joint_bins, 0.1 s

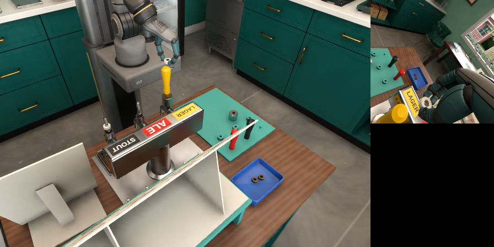R joints 2 -7 -21 107 29 55 -58, 440 -82 364, 0 0 -100, 93 38 0, 14, tips 13 26 104, 20 53 106, 6 52 105. Torso joints 554. Base. Camera 968 -458 747, -54 46 -71, 63 77 2

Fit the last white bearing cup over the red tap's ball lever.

133 136 122 129 136 128 114 0 128 128 129 128 128 128 128 128 128 128 128 128 128
